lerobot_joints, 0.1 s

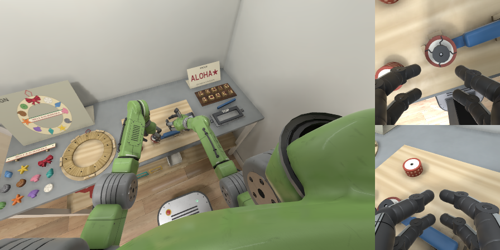R joints 0 -40 74 51 54 -55 56, 562 -78 117, 64 47 -61, 55 -83 -7, 6, tips 18 -11 147, 18 11 146, -18 11 147, -18 -11 147. L joints -19 -10 76 28 142 115 -128, 504 51 106, 0 -1 -100, -32 -95 1, 43, tips 18 30 146, 18 -30 146, -18 -30 146, -18 30 146. Torso joints 788. Base. Camera 97 -23 820, 50 -17 -85, -33 -94 0
{"right_j1.pos": -0.3, "right_j2.pos": -39.5, "right_j3.pos": 74.3, "right_j4.pos": 51.3, "right_j5.pos": 54.4, "right_j6.pos": -54.8, "right_j7.pos": 55.7, "right_grip.pos": 5, "right_thumb_x.pos": 18.4, "right_thumb_y.pos": -11.3, "right_thumb_z.pos": 146.5, "right_index_x.pos": 18.4, "right_index_y.pos": 10.6, "right_index_z.pos": 146.2, "right_middle_x.pos": -18.4, "right_middle_y.pos": 10.6, "right_middle_z.pos": 146.7, "right_ring_x.pos": -18.4, "right_ring_y.pos": -10.7, "right_ring_z.pos": 146.7, "left_j1.pos": -18.9, "left_j2.pos": -9.8, "left_j3.pos": 75.9, "left_j4.pos": 27.7, "left_j5.pos": 142.3, "left_j6.pos": 114.8, "left_j7.pos": -128.0, "left_grip.pos": 34, "left_thumb_x.pos": 18.4, "left_thumb_y.pos": 29.9, "left_thumb_z.pos": 146.3, "left_index_x.pos": 18.4, "left_index_y.pos": -29.6, "left_index_z.pos": 146.4, "left_middle_x.pos": -18.4, "left_middle_y.pos": -29.6, "left_middle_z.pos": 146.4, "left_ring_x.pos": -18.4, "left_ring_y.pos": 29.6, "left_ring_z.pos": 146.4, "t1.pos": 788.3, "forward.pos": 0.0, "left.pos": 0.0, "turn_left.pos": 0.0}

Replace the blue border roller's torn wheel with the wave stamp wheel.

{"right_j1.pos": -1.2, "right_j2.pos": -39.3, "right_j3.pos": 74.9, "right_j4.pos": 50.0, "right_j5.pos": 52.0, "right_j6.pos": -61.3, "right_j7.pos": 53.8, "right_grip.pos": 5, "right_thumb_x.pos": 18.4, "right_thumb_y.pos": -11.2, "right_thumb_z.pos": 146.6, "right_index_x.pos": 18.4, "right_index_y.pos": 11.0, "right_index_z.pos": 146.3, "right_middle_x.pos": -18.4, "right_middle_y.pos": 10.8, "right_middle_z.pos": 146.7, "right_ring_x.pos": -18.4, "right_ring_y.pos": -10.9, "right_ring_z.pos": 146.7, "left_j1.pos": -18.7, "left_j2.pos": -7.8, "left_j3.pos": 75.1, "left_j4.pos": 25.0, "left_j5.pos": 143.0, "left_j6.pos": 112.7, "left_j7.pos": -141.1, "left_grip.pos": 35, "left_thumb_x.pos": 18.4, "left_thumb_y.pos": 29.8, "left_thumb_z.pos": 147.0, "left_index_x.pos": 18.4, "left_index_y.pos": -30.0, "left_index_z.pos": 145.8, "left_middle_x.pos": -18.4, "left_middle_y.pos": -30.0, "left_middle_z.pos": 145.8, "left_ring_x.pos": -18.4, "left_ring_y.pos": 30.0, "left_ring_z.pos": 145.8, "t1.pos": 788.3, "forward.pos": 0.0, "left.pos": 0.0, "turn_left.pos": 0.0}
